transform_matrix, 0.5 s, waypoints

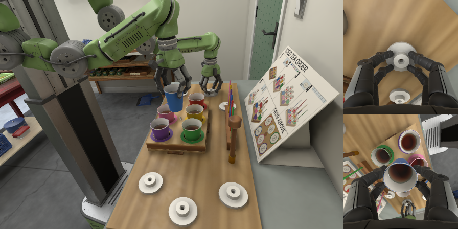R 468 7 220, 0 -1 -100, -97 25 -1, 52, tips 19 -35 146, 18 33 146, -18 33 146, -18 -34 146. L 523 378 36, 0 0 -100, 76 65 0, 31, tips 18 24 147, 18 -24 147, -18 -24 147, -18 24 146. Base. Camera 718 -547 524, -37 75 -55, 92 36 -12
right matrix: -0.254 -0.967 0.005 0.468 -0.967 0.254 -0.008 0.007 0.006 -0.007 -1.000 0.220; gripper: 0.052; thumb: 0.019 -0.035 0.146; index: 0.018 0.033 0.146; middle: -0.018 0.033 0.146; ring: -0.018 -0.034 0.146
left matrix: -0.648 0.762 -0.002 0.523 0.762 0.648 -0.001 0.378 0.000 -0.002 -1.000 0.036; gripper: 0.031; thumb: 0.018 0.024 0.147; index: 0.018 -0.024 0.147; middle: -0.018 -0.024 0.147; ring: -0.018 0.024 0.146
base: 0.000 0.000 0.000

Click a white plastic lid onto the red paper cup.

right matrix: -0.263 -0.965 0.002 0.405 -0.965 0.263 -0.001 0.113 0.000 -0.002 -1.000 0.217; gripper: 0.037; thumb: 0.019 -0.026 0.145; index: 0.018 0.019 0.143; middle: -0.018 0.018 0.143; ring: -0.018 -0.018 0.143
left ring: -0.018 0.024 0.147
